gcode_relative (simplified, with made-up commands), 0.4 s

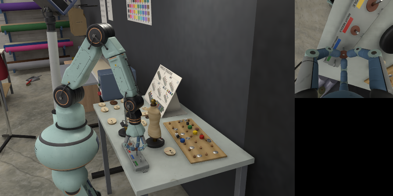R 263 -253 60, -1 0 -100, 100 -1 -1, 18, tips 0 -18 132, 14 9 133, -14 9 133. Base. Camera -77 -1394 782, 32 88 -35, 93 -35 -5

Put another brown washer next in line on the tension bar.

G91 G1 X-0.5 Y0.1 Z-2.8 A0.0 B0.0 C0.0 S3.3
